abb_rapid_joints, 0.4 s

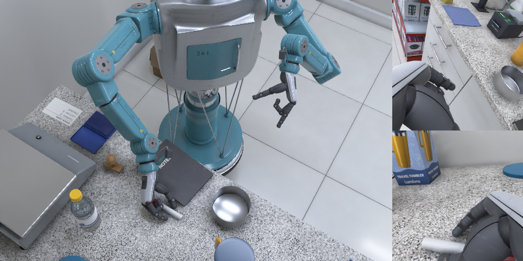R joints -59 144 25 98 2 -38 -161, 656 -268 13, 55 53 -64, 70 -72 0, 18, tips 16 24 124, 15 70 126, 6 43 74. L joints 48 33 -26 144 44 -103 122, 447 102 157, 24 -80 -54, -79 -49 38, 72, tips 15 12 123, 15 -106 124, 6 -44 75. Torso joints 271. Camera 1156 -309 1259, -52 13 -84, 22 98 1
T_ROB_R: MoveAbsJ [-59.3,143.9,25.4,98.3,1.8,-38.0,-161.3], vmax, fine, tool0;
T_ROB_R: g_MoveTo 17.9;
T_ROB_R: Set_thumb [15.9,23.7,124.2];
T_ROB_R: Set_index [15.4,69.7,125.7];
T_ROB_R: Set_middle [6.4,43.5,74.3];
T_ROB_L: MoveAbsJ [48.2,32.7,-25.9,143.7,43.7,-102.9,122.0], vmax, fine, tool0;
T_ROB_L: g_MoveTo 71.9;
T_ROB_L: Set_thumb [15.2,12.3,123.0];
T_ROB_L: Set_index [15.5,-105.5,123.8];
T_ROB_L: Set_middle [6.1,-43.6,74.5];
Set_torso [270.5];

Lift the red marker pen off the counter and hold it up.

T_ROB_R: MoveAbsJ [-59.4,144.2,25.4,98.5,2.1,-37.9,-161.2], vmax, fine, tool0;
T_ROB_R: g_MoveTo 7.7;
T_ROB_R: Set_thumb [14.8,29.8,124.3];
T_ROB_R: Set_index [15.5,59.9,125.4];
T_ROB_R: Set_middle [6.3,43.5,74.8];
T_ROB_L: MoveAbsJ [48.3,32.6,-25.9,143.6,43.7,-102.9,122.0], vmax, fine, tool0;
T_ROB_L: g_MoveTo 71.3;
T_ROB_L: Set_thumb [15.1,11.9,123.1];
T_ROB_L: Set_index [15.7,-105.6,124.2];
T_ROB_L: Set_middle [5.8,-43.0,74.9];
